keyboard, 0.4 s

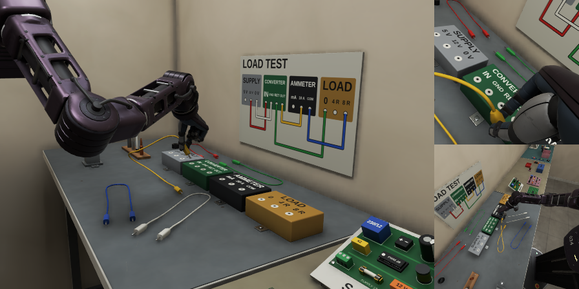R -84 209 939, -25 95 18, 60 1 80, 2, tips 14 29 106, 13 49 107, 5 38 54, -8 36 48, -18 35 43. Base. Camera 337, 0 21 98, 100 0 0

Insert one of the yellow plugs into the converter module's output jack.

> d30 f1 w10 i10 e4 j12 x2
